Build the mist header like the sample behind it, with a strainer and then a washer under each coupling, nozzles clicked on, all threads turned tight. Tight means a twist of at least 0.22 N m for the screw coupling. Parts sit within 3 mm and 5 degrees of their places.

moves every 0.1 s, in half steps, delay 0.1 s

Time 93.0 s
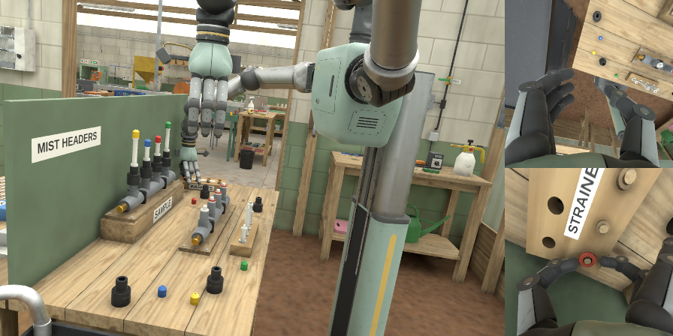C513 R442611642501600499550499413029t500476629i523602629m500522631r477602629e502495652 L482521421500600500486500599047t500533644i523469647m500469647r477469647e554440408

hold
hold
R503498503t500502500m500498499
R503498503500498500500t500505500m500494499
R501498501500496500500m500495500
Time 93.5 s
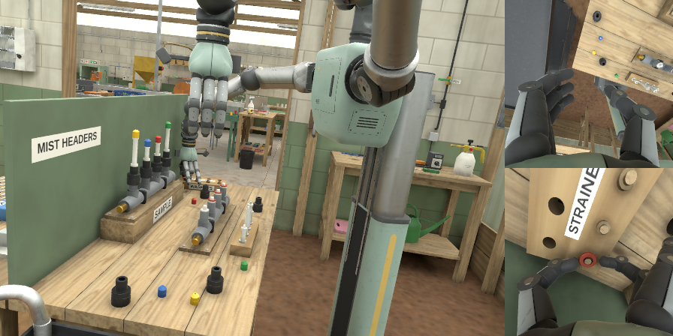C513 R442611642501600499551498414026t500477629i523602629m500521630r477602629e502495653 L482521421500600500486500599047t500533644i523469647m500469647r477469647e554440408

Rt500504500m500495500
R503498500500498500500t500503500m500495500
R503498500500496500500t500498500m500499500
R503498500500496500500t500500499i500498502m500497498r500498502
R503496500500496500500t500501498i500494505m500495497r500495504
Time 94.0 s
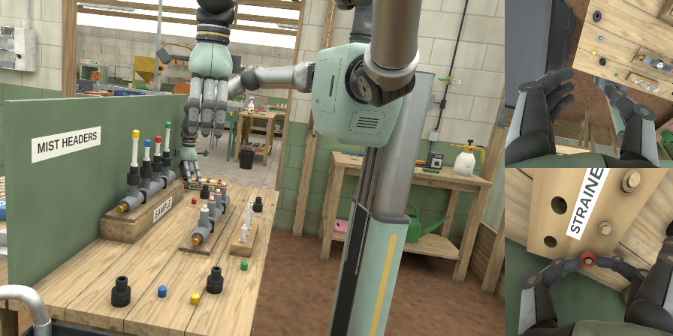C513 R442610642501600499553498415020t500479629i523602629m500516631r477602629e502494652 L482521421500600500486500599047t500533644i523469647m500469647r477469647e554440408

R503478497t500504498r500494505
R504454493500496500500i500494505m500496499r500494505
R507432473500494500500i500494505r500494505
R515424452500490500500i500494505r500493505e507460510
R520430429500490500500m500495498r500493504e503462503
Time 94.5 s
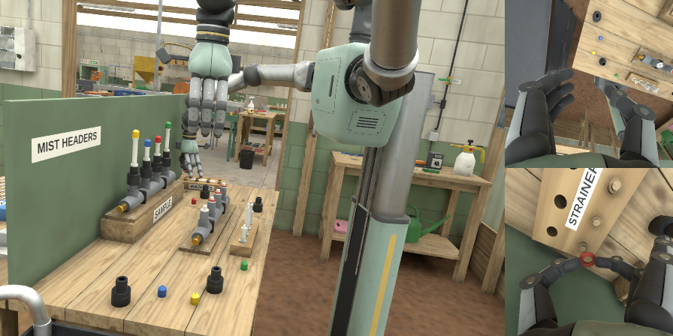C513 R444598637501600499558498419018t500480628i523594637m500515630r477593637e505488656 L482521421500600500486500599047t500533644i523469647m500469647r477469647e554440408

R525442414500490500500r500493504e497470497
R526456404500490500500r500493504
R528464400500490500500
R528472400499490499500t500504499r500495503
R529476398499490499500
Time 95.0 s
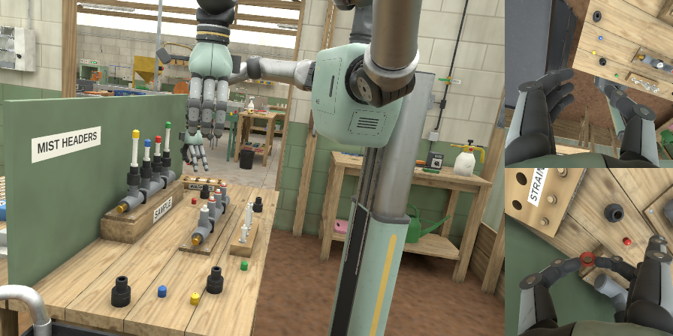C513 R450586611500600499566499425018t500480629i523591639m500515630r477584642e503482653 L482521421500600500486500599047t500533644i523469647m500469647r477469647e554440408

R529482398499492499500e464488457
R529486396500492500500
R529488396500492500500
R529490396499492499500
R531492397499490499500
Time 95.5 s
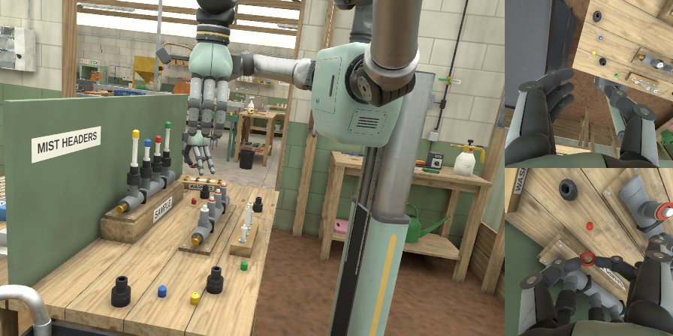C513 R458582583501600499571499430018t500480629i523591639m500515630r477582643e493480641 L482521421500600500486500599047t500533644i523469647m500469647r477469647e554440408

R531494400500490500500e461496435
R528496400500492500500e461496426
R529496398499492499500e464500420
R529498398499492499500
R529500398499492501500
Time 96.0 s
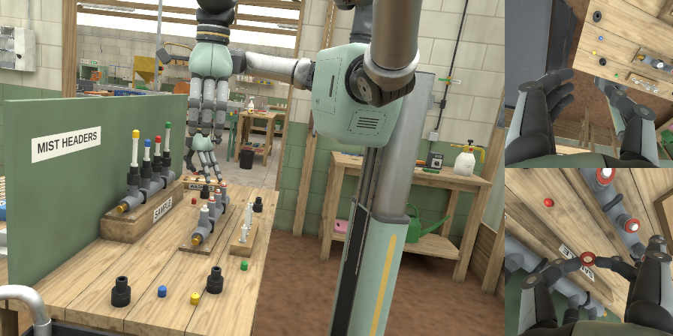C513 R466582555501600499577498436017t500480629i523591639m500515630r477582643e483480620 L482521421500600500486500599047t500533644i523469647m500469647r477469647e554440408

R531502400499492501500
R529502398499490499500
R528504400499490499500e485506405
R531506400499490501500
R529508401499490501500
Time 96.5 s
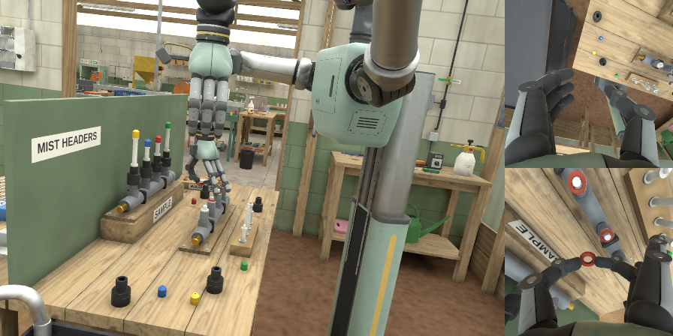C513 R473583527501600499582498443017t500480629i523591639m500515630r477582643e479482595 L482521421500600500486500599047t500533644i523469647m500469647r477469647e554440408

R528508405500490500500
R523508424500490500500
R517508446499492501500
R510504473
hold
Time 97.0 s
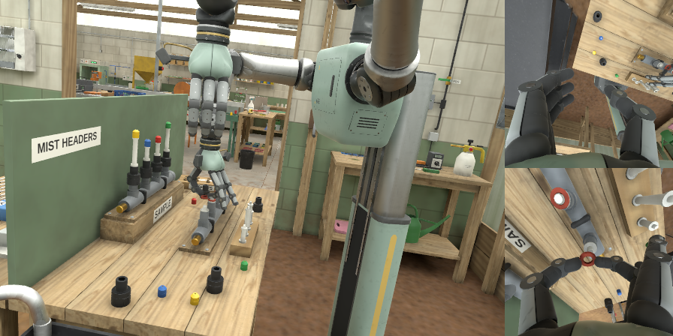C513 R478586509501600499586499449017t500480629i523591639m500515630r477582643e480485577 L482521420500600500486500599047t500533644i523469647m500469647r477469647e554440408

hold
hold
hold
hold
R504514501500498503500
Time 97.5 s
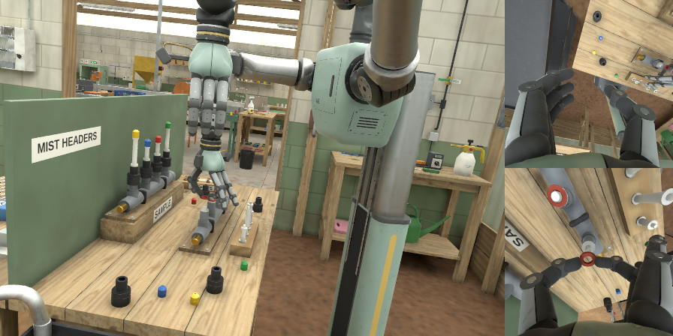C513 R478585509501600499586499449017t500480629i523591639m500515630r477582643e480485578 L482521421500600500486500599047t500533644i523469647m500469647r477469647e554440408

R506528503497498506500
R504526504499500504500
R503518503
R501514501
R501512501499500501500
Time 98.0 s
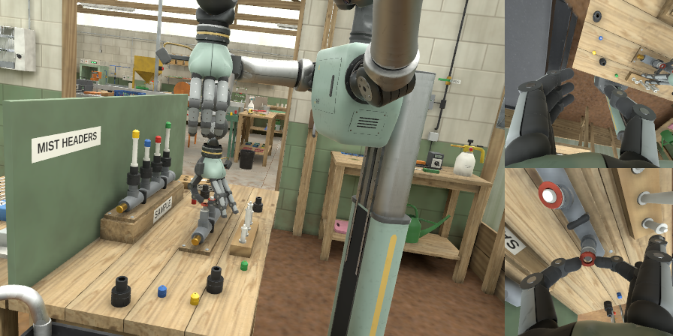C513 R479592509499600498586500450017t500480629i523591639m500515630r477582643e480489577 L482521421500600500486500599047t500533644i523469647m500469647r477469647e554440408

R501512501
R503512503
R503508503
hold
hold
